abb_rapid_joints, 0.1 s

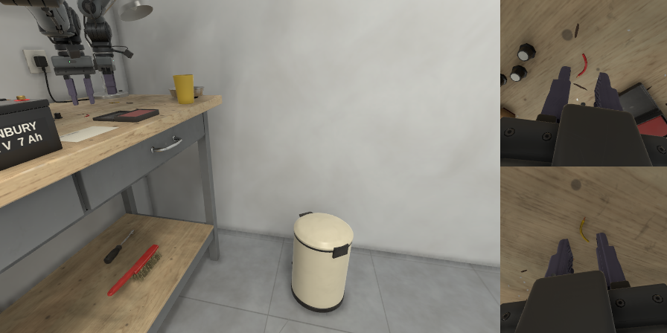R joints 73 9 -126 43 -50 14 83, 580 -191 948, 0 0 -100, 77 -63 0, 31. L joints 8 -5 -31 81 -8 -90 5, 415 9 948, 0 0 -100, -56 -83 0, 32. Torso joints 673. Base. Camera -422 438 1052, 48 -79 -39, -86 -51 -3
T_ROB_R: MoveAbsJ [73.1,9.4,-125.8,43.0,-50.3,14.1,83.5], vmax, fine, tool0;
T_ROB_R: g_MoveTo 31.3;
T_ROB_L: MoveAbsJ [7.8,-4.5,-30.8,81.3,-8.3,-90.5,5.3], vmax, fine, tool0;
T_ROB_L: g_MoveTo 32.1;
Set_torso [672.8];
Set_base [0.0,0.0,0.0];

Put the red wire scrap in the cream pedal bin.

T_ROB_R: MoveAbsJ [68.7,5.5,-127.8,33.7,-48.4,17.4,81.3], vmax, fine, tool0;
T_ROB_L: MoveAbsJ [8.3,-4.5,-30.7,76.7,-8.0,-86.0,5.3], vmax, fine, tool0;
Set_base [0.0,0.1,0.0];
